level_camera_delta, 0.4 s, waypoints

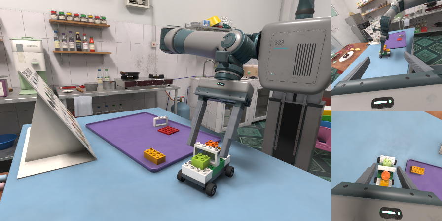R 103 204 435, -29 90 -33, -75 -1 66, 77. L 446 26 320, -82 35 45, 52 17 83, 128. Base. Camera 1135, 0 26 97, 100 -1 0

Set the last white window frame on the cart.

R492457523500492500500 L500500500500500500500 B500500500
